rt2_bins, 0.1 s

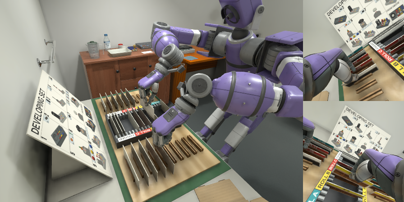R 583 12 984, 9 8 -99, 99 -11 9, 0, tips 15 40 124, 17 52 126, 6 45 62, -10 43 55. L 619 208 947, 0 0 -100, -100 0 0, 3, tips 15 -34 124, 15 -60 126, 6 -43 74, -10 -40 66. Base. Camera 824 536 1348, -38 -76 -52, -90 44 0

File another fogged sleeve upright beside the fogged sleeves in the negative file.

0 128 128 123 128 128 128 255 128 128 128 128 128 128 128 128 128 128 128 128 128 128 126 128 128 128 248 128 128 128 128 128 128 128 128 128 128 128 128 128 128 128
